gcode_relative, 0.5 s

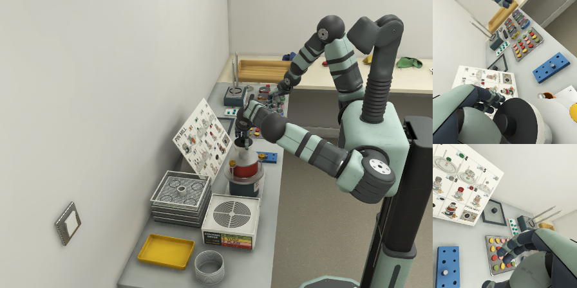R 373 -442 328, -1 0 -100, 65 -76 -1, 35, tips 13 16 104, 20 63 105, 5 63 105, -8 34 56. L 481 -230 276, 0 1 -100, -34 94 1, 81, tips 13 10 103, 18 -89 104, 3 -89 105, -11 -90 102. Base. Camera 290 1048 1118, 20 -81 -55, -98 -20 -5

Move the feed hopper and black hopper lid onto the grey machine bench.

T1 G91 G1 X0.0 Y0.0 Z0.0 A0.0 B0.0 C0.0 S35.0
T2 G91 G1 X-0.1 Y0.2 Z-3.4 A0.0 B0.0 C0.0 S78.3
T2 M100 (thumb) 0.0 -4.0 1.0
T2 M100 (index) 0.0 5.0 1.0
T2 M100 (middle) 0.0 5.2 0.0
T2 M100 (ring) 0.0 5.3 0.0
